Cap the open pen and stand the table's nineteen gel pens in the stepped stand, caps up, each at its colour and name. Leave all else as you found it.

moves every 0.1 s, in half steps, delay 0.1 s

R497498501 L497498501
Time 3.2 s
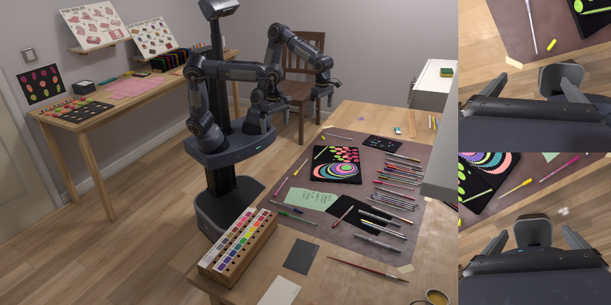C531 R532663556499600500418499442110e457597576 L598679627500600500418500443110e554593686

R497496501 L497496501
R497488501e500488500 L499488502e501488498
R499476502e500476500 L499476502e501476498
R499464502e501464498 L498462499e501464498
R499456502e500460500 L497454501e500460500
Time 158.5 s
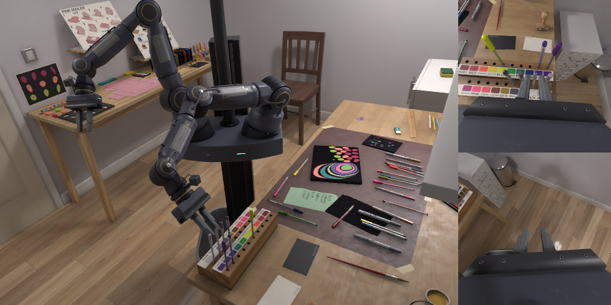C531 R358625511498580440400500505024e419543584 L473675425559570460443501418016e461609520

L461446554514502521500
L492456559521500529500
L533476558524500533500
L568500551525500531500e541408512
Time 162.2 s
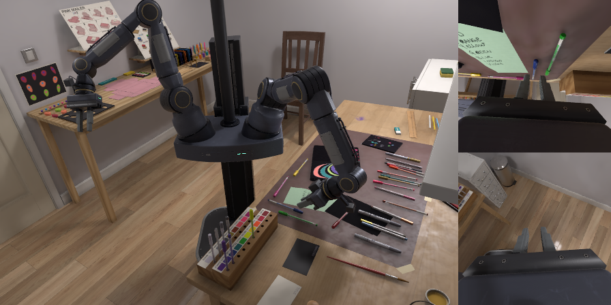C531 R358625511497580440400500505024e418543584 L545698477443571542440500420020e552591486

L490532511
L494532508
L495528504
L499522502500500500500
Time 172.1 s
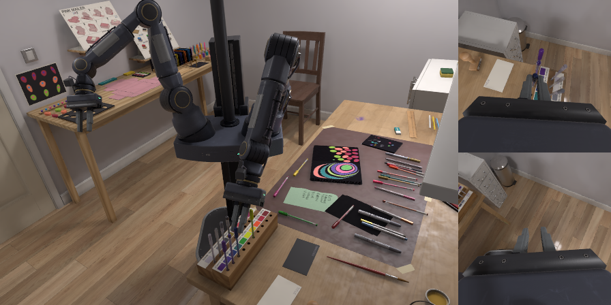C531 R358625511498580440400500505024e418543584 L488670419471572437409500542014e533568499

hold
L506488514
L516470535
L535454554501506494500
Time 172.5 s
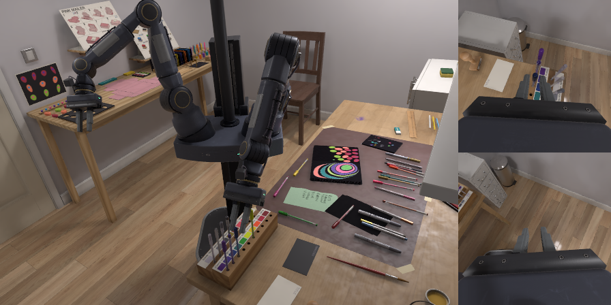C531 R358625511498580440400500505024e418543584 L489670420471572437409500542020e533567499

L556450562505514482500
L579456561508522472500
L595472551509524469500
L613488543511524470500
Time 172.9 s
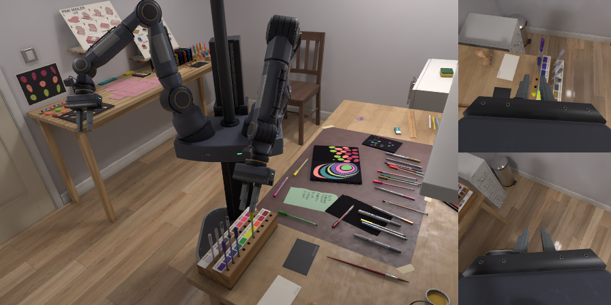C531 R358625511498580440400500505024e418543584 L499660432473577442414508550020e536556512

L617504531510522472500
L621512527510522472500e528494515
L620516526508522471500
L618514525508522472500
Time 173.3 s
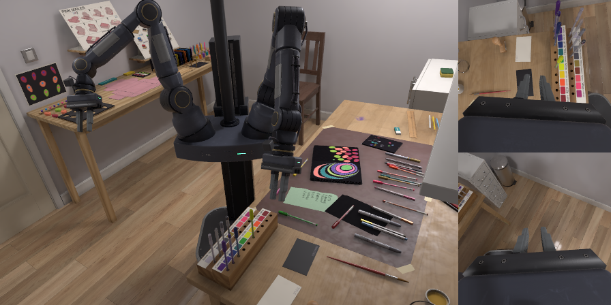C531 R358625511498580440400500505024e418543584 L523660439481585451427521565020e542552519

L619516527508522471500
L617514531508522471500
L617514536509522469500
L616516542509522469500
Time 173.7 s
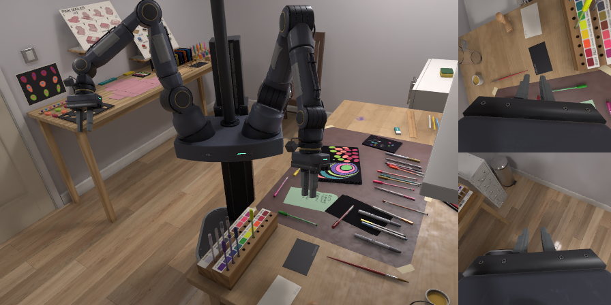C531 R358625511498580440400500505024e418543584 L544663443491590458442529576020e548552521

L608516544508524471500
L606516552509524469500
L597514557509524469500
L594514562509522469500
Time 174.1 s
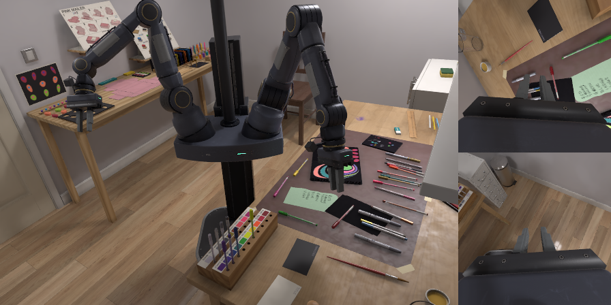C531 R358625511498580440400500505024e418543584 L570667453506593465466535587020e554552523

L589514568508522471500
L584516577509524469500
L576516580509524469500
L571516584509524469500
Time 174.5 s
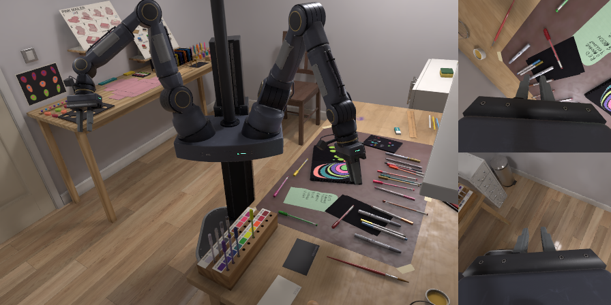C531 R358625511498580440400500505024e418543584 L589670468521593469489534593020e556552526

L569520589509524469500
L563524591509524469500
L558530593508522471500e494522454
L557536595508522471500e505538437
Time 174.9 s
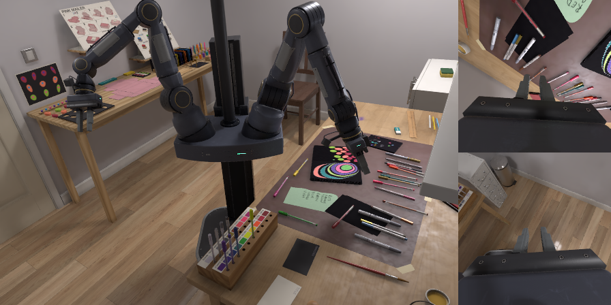C531 R358625511497580440400500505024e418543584 L602674483534589470510528595020e555552523

L558542597509524469500e515562418
L553546588509524469500e529588405
L554552587508524468500e553616401
L554556578508522468500e567636413
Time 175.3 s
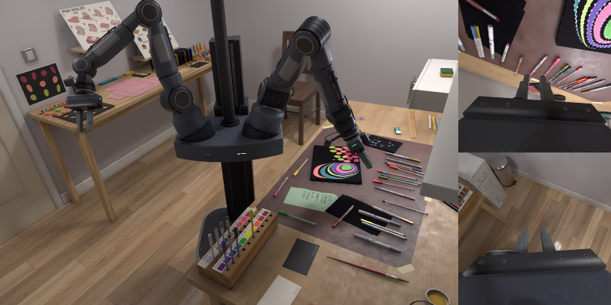C531 R358625511498580440400500505024e418543584 L615683505549581468534516593020e558564508

L553556563508522472500e571640437
L549550550507518479500
L538538535503510486500
L525524522500506491500
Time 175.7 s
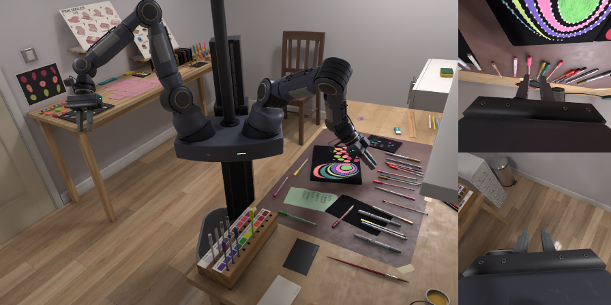C531 R358625511498580440400500505024e418543584 L626695519559573464550502587020e572592494

L512510508
L502502501500500500500
hold
hold
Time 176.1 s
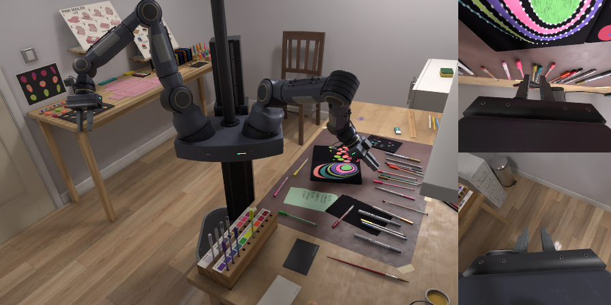C531 R358625511497580440400500505024e418543584 L629698521561570463552500585020e576599493

L504510500500500500496
L508524497
L508534497
L505532498
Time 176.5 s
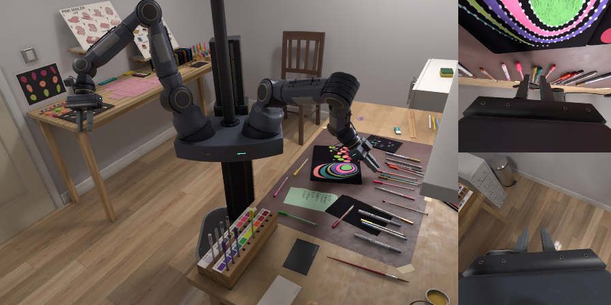C531 R358625511497580440400500505024e418543584 L629700521561571463552500585020e577602493

L502526501
L502518501
L506510497
L514502491
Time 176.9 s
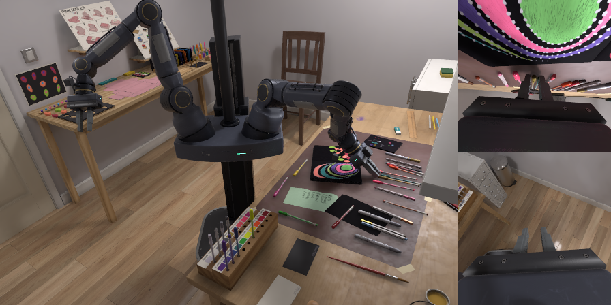C531 R358625511497580440400500505024e418543584 L631707521561571464552500585016e578608492

L517500489
L519498490
L516498490
L514498494
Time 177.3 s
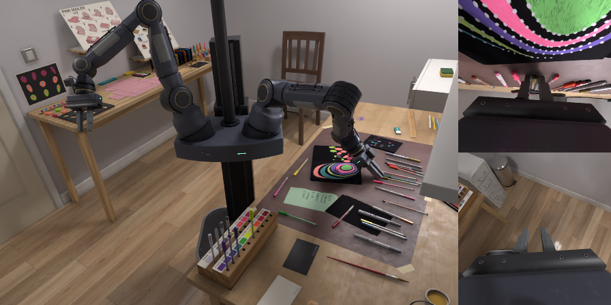C531 R358625511497580440400500505024e418543584 L633707519560571463552500585016e578607492

L505500498
L498500504
hold
L496500503
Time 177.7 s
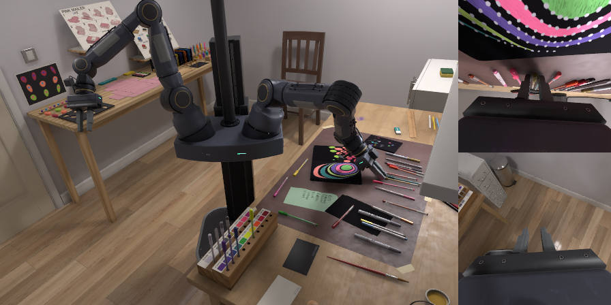C531 R358625511497580440400500505024e418543584 L635707518560571463552500585016e579607492

hold
L499498502498500499484
hold
L499498502500500500500
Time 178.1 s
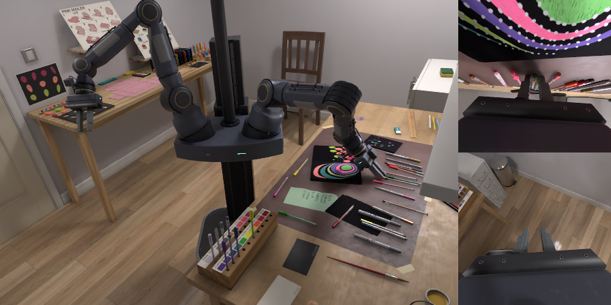C531 R358625511497580440400500505024e418543584 L635707518561570463552500585015e579608492

hold
hold
hold
L499494502
L499486502
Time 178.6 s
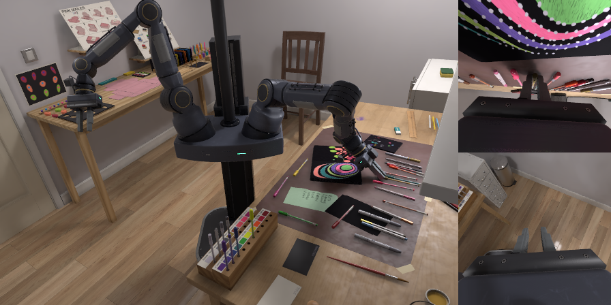C531 R358625511497580440400500505024e418543584 L635707518561570463552500585010e578607492

L499470502
L499456502
L499458502
L501476503
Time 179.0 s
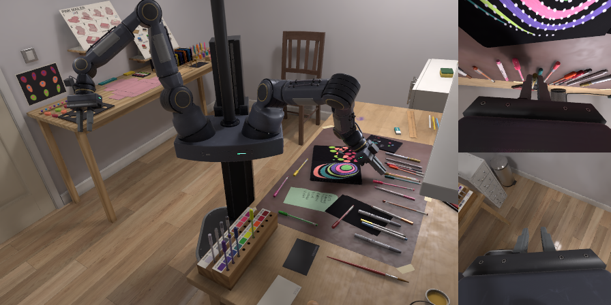C531 R358625511497580440400500505024e418543584 L635702518561571463552500585010e577602493

hold
hold
L500500500
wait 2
L498498499
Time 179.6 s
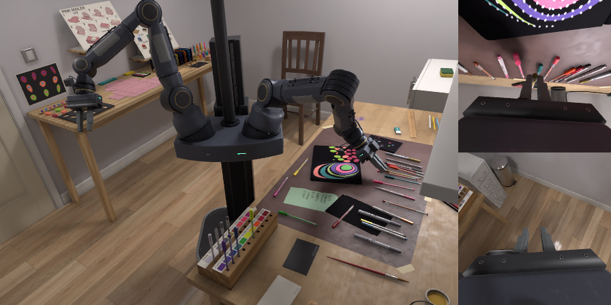C531 R358625511497580440400500505024e418543584 L635699518561571463552500585010e576599494

hold
hold
hold
L483476494495494504500
L464450482493488510500
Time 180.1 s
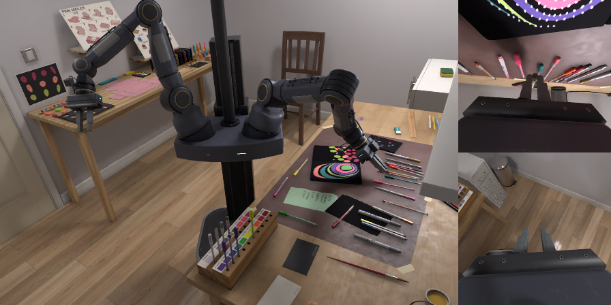C531 R358625511497580440400500505024e418543584 L635699518561571463552500585010e576599493

L453432460490484515500e443384531
L452432439490484515500e431376543
L454436424488486514500e424388546
L455440414488488514500
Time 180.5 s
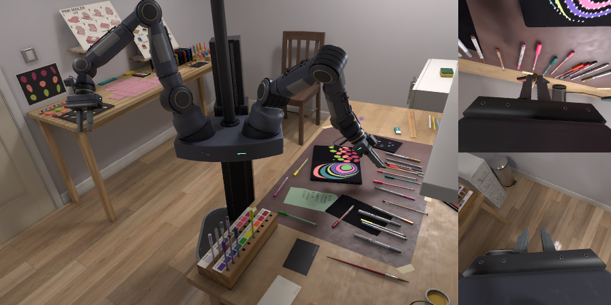C531 R358625511497580440400500505024e418543584 L626687510558573465543510590010e565578499

L456446410490488515500
L457450406490488515500
L457454406489488512500
L456456403489490512500
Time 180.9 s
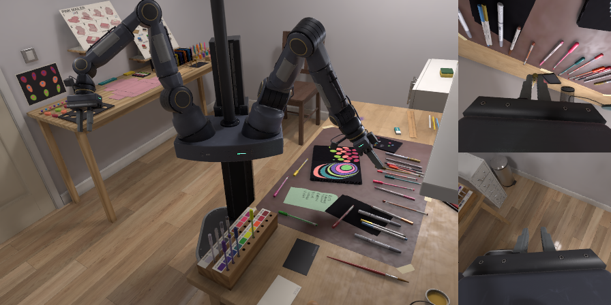C531 R358625511497580440400500505024e418543584 L617676491553577464533521592010e551561509

L455460405490490515500
L453462404490490515500
L449464402487490516500
L448468405487490516500
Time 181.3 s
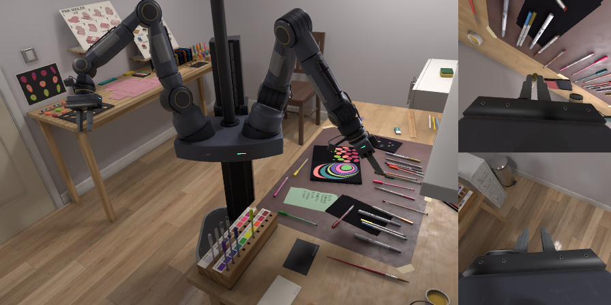C531 R358625511497580440400500505024e418543584 L609668473549579462524529593010e543555514

L445470406489490517500
L440470406488490519500
L436472406487490520500
L431476411488490523500
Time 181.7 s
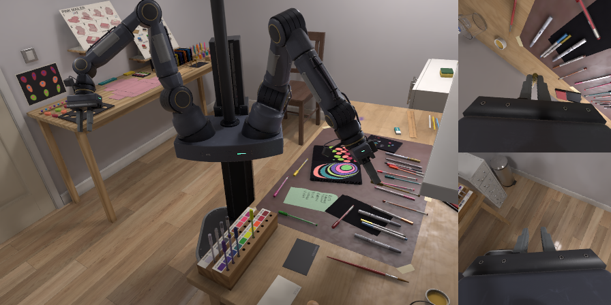C531 R358625511497580440400500505024e418543584 L596660449541581459511540591010e539555514

L421480417486488527500e489508487
L417482426484488530500e489508487
L412486439483488532500e492504494
L409488450484488535500e498500499
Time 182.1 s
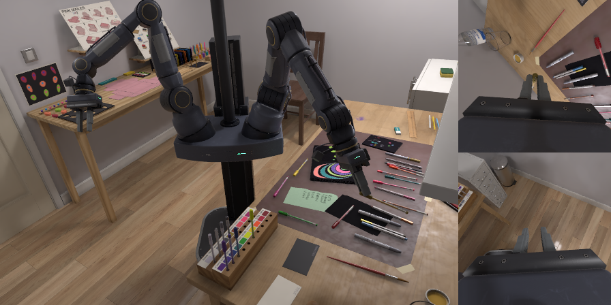C531 R358625511497580440400500505024e418543584 L582657433531583455498548588010e536556512

L408490468484486535500e503496506
L409490484484486535500
L413492502486488536500
L416490515486490536500
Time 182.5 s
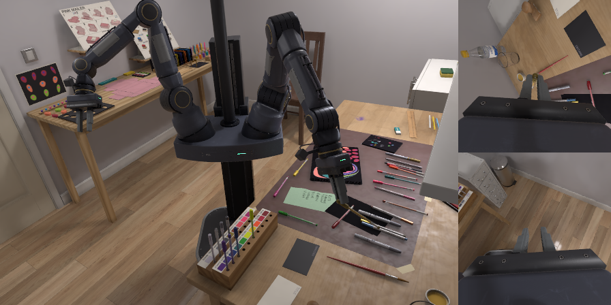C531 R358625511498580440400500505024e418543584 L560654424514583447474555579010e536555513

L416492528488488537500
L415492537489488535500
L416492545488488537500
L418492550490488537500
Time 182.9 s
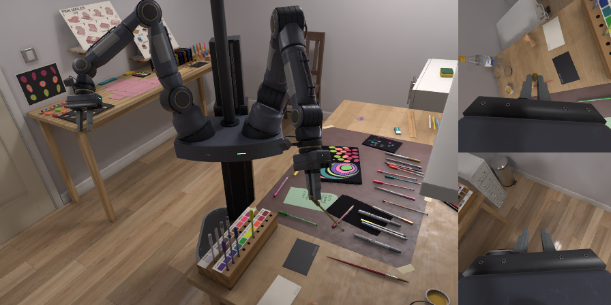C531 R358625511498580440400500505024e418543584 L542653428498580440453553571010e541551520

L421494556490490537500
L420494560491490536500
L423492562491488536500
L421494561491488536500
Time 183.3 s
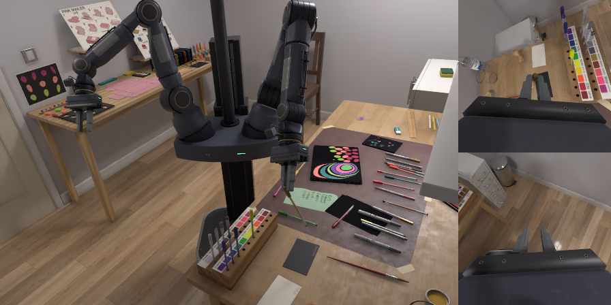C531 R358625511498580440400500505024e418543584 L525652439483572433435543562010e552550527

L424498555491490538500
L425502549491490538500e536526474
L428510544491488538500e524534454
L432518537492488537500e510542433
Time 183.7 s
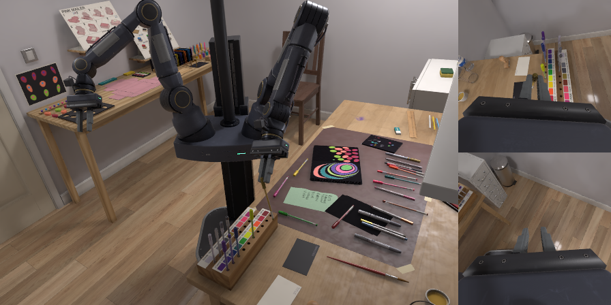C531 R358625511498580440400500505024e418543584 L509652451472561426420527553010e561553526

L437526526492488537500e503558416
L444532516492488537500
L454542498494490529500
L464546482495494518500
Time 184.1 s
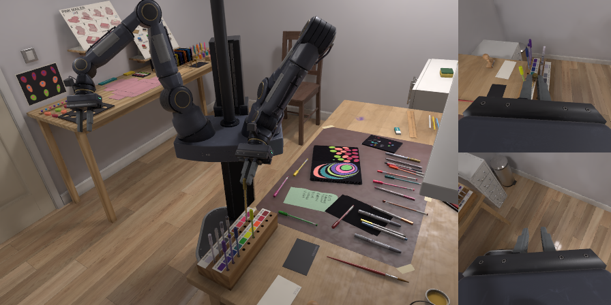C531 R358625511498580440400500505024e418543584 L497656456465550421411510546010e562565509

L476542476
L487528482499500502500
L494516490500500500500
L498508495
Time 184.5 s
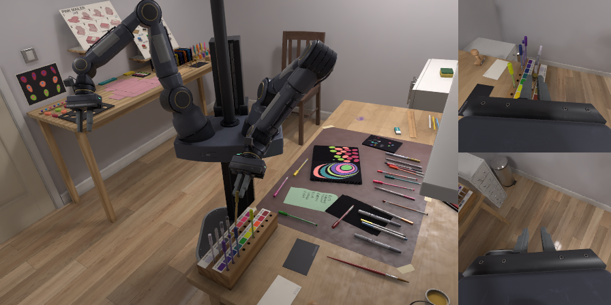C531 R358625511498580440400500505024e418543584 L490665452463544418409500542010e559577497

L499504497
hold
hold
hold
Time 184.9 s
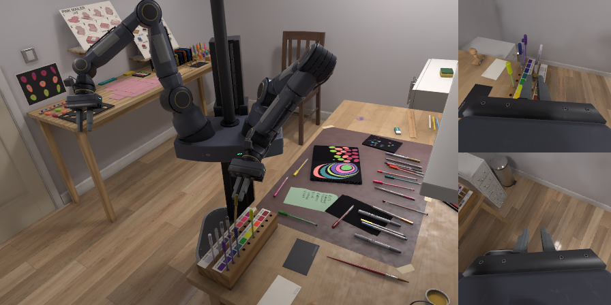C531 R358625511498580440400500505024e418543584 L489667451463544419409500542010e558578495

hold
hold
L503498504
hold
hold
L501498503
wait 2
L503504504
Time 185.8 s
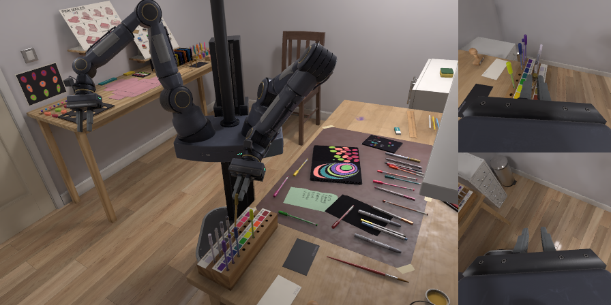C531 R358625511498580440400500505024e418543584 L490667451463544419409500542010e559578496

L505508507499500502500
L505510507
L505508507
L503506504503500499500
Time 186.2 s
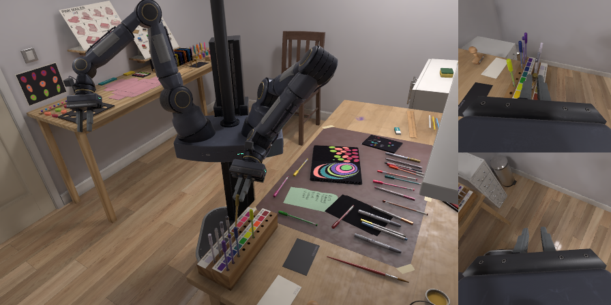C531 R358625511498580440400500505024e418543584 L490668452462544418409500542010e559580495

L500504500505500498500
L497502494508500497500
L496500491509500496500
L497498489512500495500
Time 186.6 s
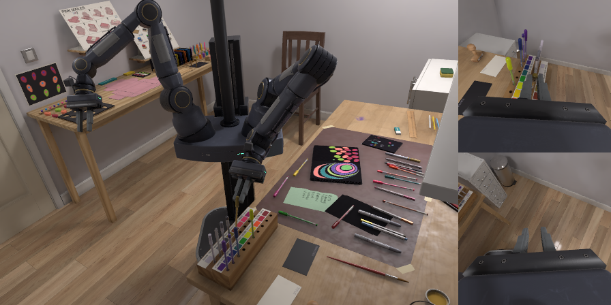C531 R358625511498580440400500505024e418543584 L490669451463547420409499542010e559579495

L497498489512500495500
L495500488513500493500
L494500486515500492500
L494502486515500492500
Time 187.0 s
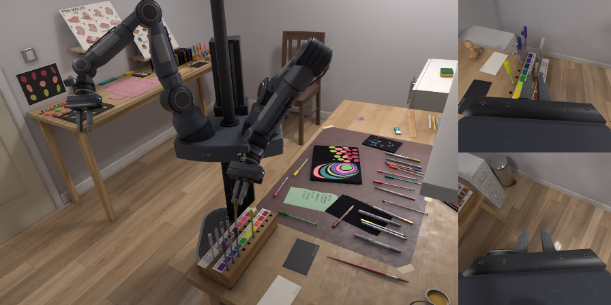C531 R358625511497580440400500505024e418543584 L489669448465556425409500542010e556574497

L494502486515500492500
L491508482518500491500
L490512479521500490500
L492516485517500493500
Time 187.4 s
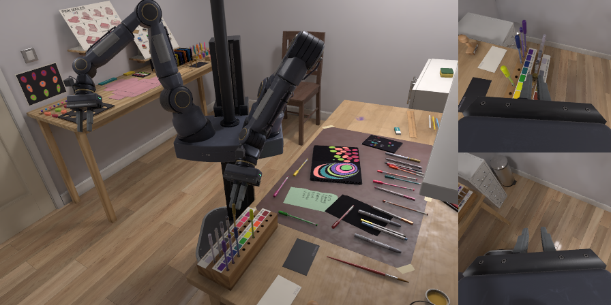C531 R358625511497580440400500505024e418543584 L487671444469567433409500542010e550569500

L496516491511500497500
L499514497
L500508500
hold
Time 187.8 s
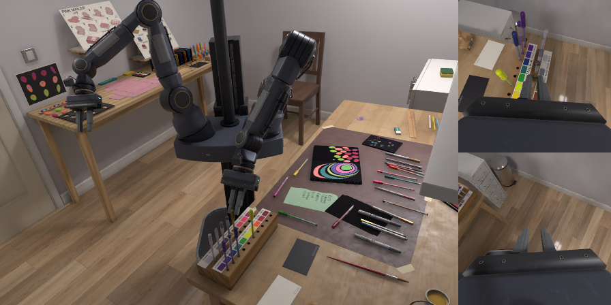C531 R358625511498580440400500505024e418543584 L486674442471572437409499542010e544568500

hold
hold
L502498501500500500510
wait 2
L501500503
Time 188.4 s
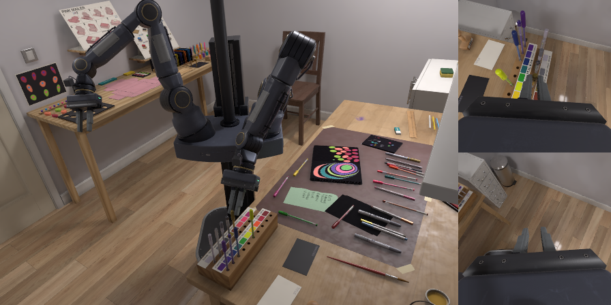C531 R358625511498580440400500505024e418543584 L486674442471572437409499542015e544568499

L509490514499502497500
L523474534497506494500e518472530
L548462552494512486500e531458550
L576468553493516478500
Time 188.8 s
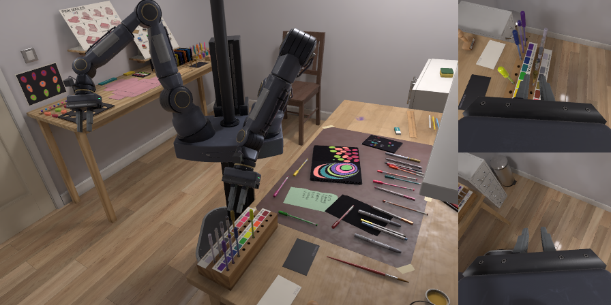C531 R358625511498580440400500505024e418543584 L488672445471572437410502544020e546566502

L597480543492520471500
L614496532492522467500
L619508523492522467500
L619512519492520467500
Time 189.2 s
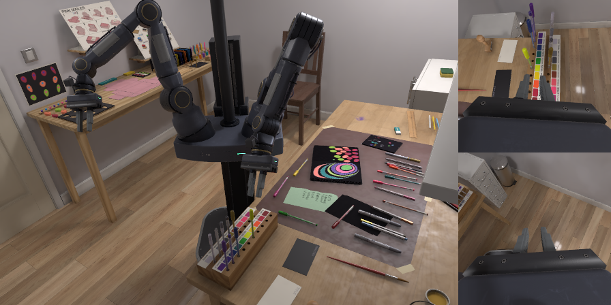C531 R358625511498580440400500505024e418543584 L503668454475574437417518553020e554558514

L621512518493518465500
L620510517496516464500
L619510519498516465500
L618510520498516465500
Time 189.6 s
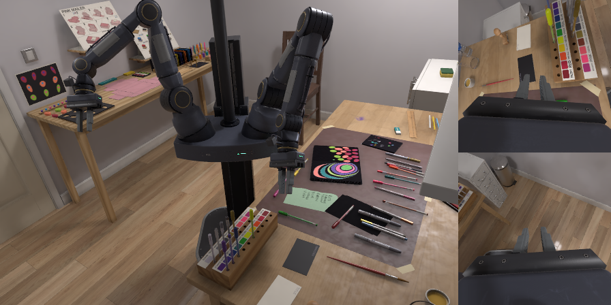C531 R358625511498580440400500505024e418543584 L528670457485575436433540563020e562556522

L620512526500516462500
L615512530501514462500e521498524
L612510535504514462500e519496524
L608510540506514463500
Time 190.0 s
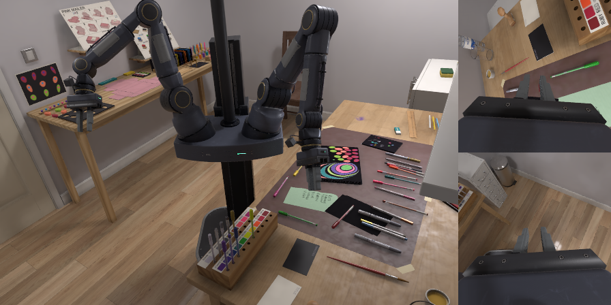C531 R358625511498580440400500505024e418543584 L556673463499578437457557570020e567555528

L603508544508514463500
L602510551510512463500
L597510557512512463500
L592510561512514463500
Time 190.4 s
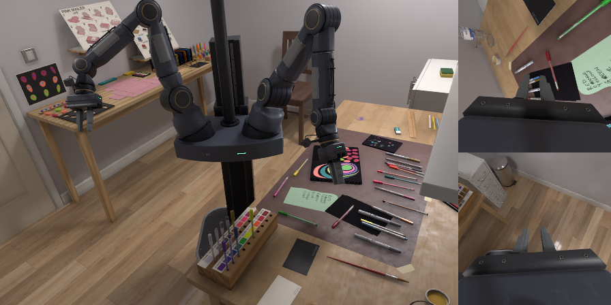C531 R358625511498580440400500505024e418542584 L578675472514579441480561577020e570554531

L588508561514514464500
L584510564516512465500
L581512566517512466500
L577518569519514467500
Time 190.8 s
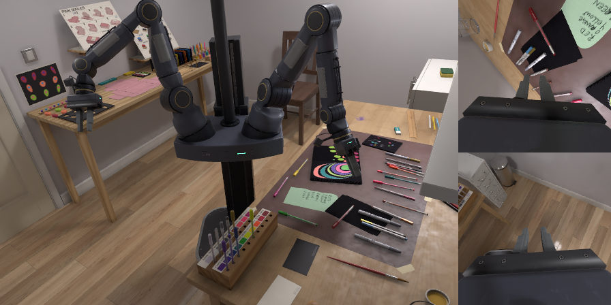C531 R358625511498580440400500505024e418542584 L594677483527580446501556583020e571555532

L575522568519514467500
L572524566518514469500
L572528566521516468500e529538465
L568530564520516470500
